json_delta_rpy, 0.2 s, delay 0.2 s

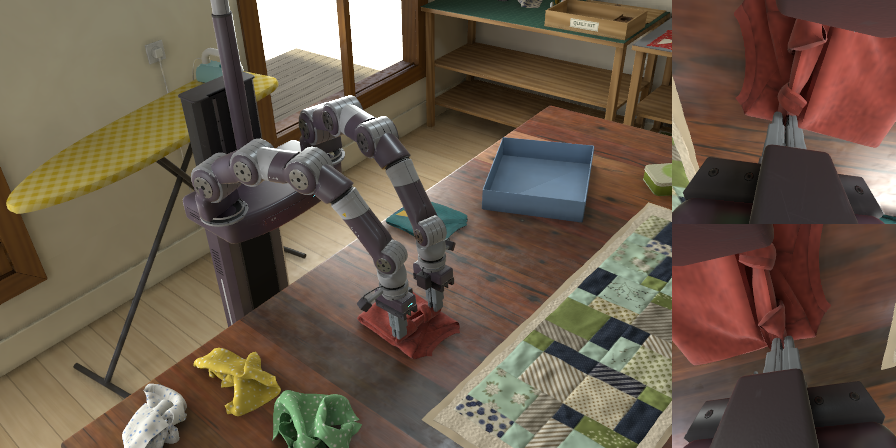R 572 -82 52, 8 0 -100, 99 -6 8, 4. L 579 55 50, 8 -1 -100, -99 7 -8, 6. Base. Camera 1377 -995 1214, -61 56 -56, 72 69 -9

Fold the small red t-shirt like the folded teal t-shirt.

{"right": {"position": {"x": -0.5, "y": 1.6, "z": -1.0}, "grip": 0.24}, "left": {"position": {"x": -0.9, "y": -0.9, "z": -0.1}, "grip": 0.24}}
